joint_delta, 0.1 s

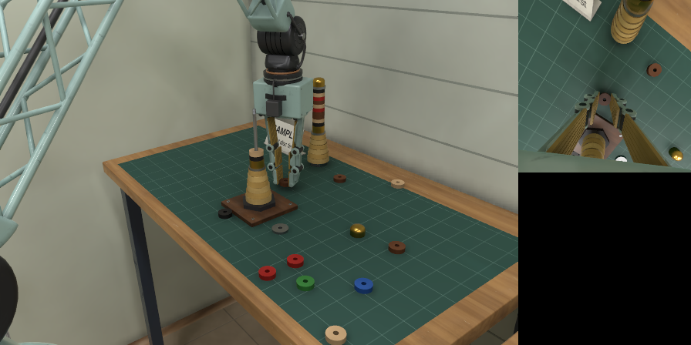R joints 66 41 98 0 41 -2, 359 -728 834, -1 0 -100, -89 -45 0, 28. Torso joints 8. Camera -501 -74 1343, 75 -50 -42, -57 -82 -4

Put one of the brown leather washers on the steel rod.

R500475494500531500490
